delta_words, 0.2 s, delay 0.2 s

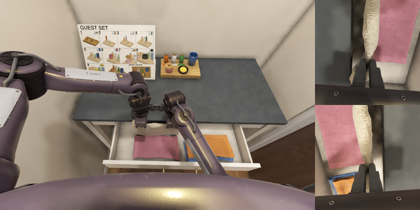R 63 656 303, 0 100 0, 2 0 100, 5. L -70 657 307, 0 100 0, -3 0 -100, 6. Base. Head 0 57. Camera 1487, 0 84 54, 100 0 0

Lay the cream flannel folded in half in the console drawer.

R down 21 near 15 tipaway 0 open 1 L down 19 near 19 tipaway 0 open 1 B500500500 E500500
